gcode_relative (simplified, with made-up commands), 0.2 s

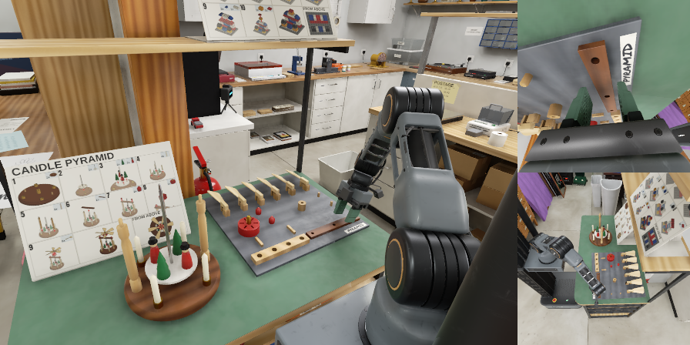R 469 -248 45, -1 34 -94, -100 -3 0, 42. Base. Camera -103 389 622, 78 -42 -47, -47 -88 2

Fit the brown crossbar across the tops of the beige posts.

G91 G1 X-1.5 Y0.5 Z-7.1
